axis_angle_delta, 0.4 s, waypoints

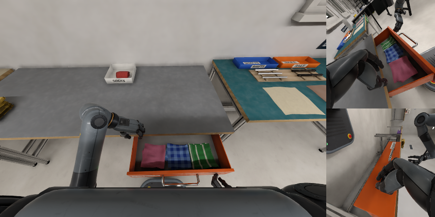R 178 -285 716, 79 0 -62, 0 100 0, 4, tips 17 36 123, 24 57 124, 6 57 124, -13 56 120. L 347 142 881, 1 0 -100, -13 99 0, 32, tips 17 -22 123, 26 -71 125, 6 -71 124, -15 -71 121. Base. Head 0 52. Camera 125 0 1388, 62 0 -79, 0 -100 0

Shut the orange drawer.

right position: 2.5 0.0 -0.4; rotation: 0.00 -1.00 0.00 6.3; thumb: 0.0 0.0 0.0; index: 0.0 0.0 0.0; middle: 0.0 0.1 0.0; ring: 0.0 0.2 0.1
left position: 0.0 0.0 0.0; thumb: 0.0 0.1 0.0; index: 0.0 0.0 0.0; ring: 0.0 0.0 0.0
base: 0.0 0.0 0.0
head: 0.1 0.0
